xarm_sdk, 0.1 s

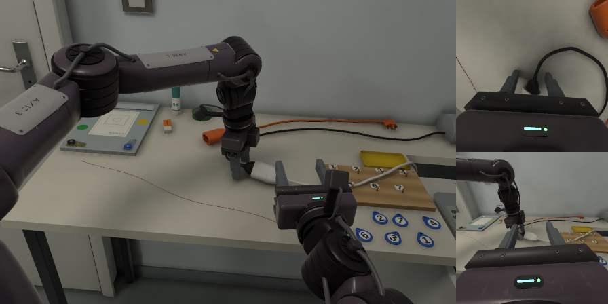R 568 147 182, 61 79 -1, 79 -61 5, 58. L 651 372 22, 14 0 -99, 87 48 12, 55. Camera 132 -149 549, 56 62 -55, 76 -65 4
right.set_servo_cartesian([567.9, 147.0, 182.2, 100.1, -86.9, 132.0])
right.set_gripper_position(451)
left.set_servo_cartesian([650.6, 372.0, 22.3, 172.9, 4.0, 118.6])
left.set_gripper_position(424)

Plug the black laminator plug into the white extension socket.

right.set_servo_cartesian([567.7, 146.8, 182.4, 99.5, -86.9, 132.6])
left.set_servo_cartesian([648.5, 371.1, 55.9, 171.1, 4.5, 118.4])
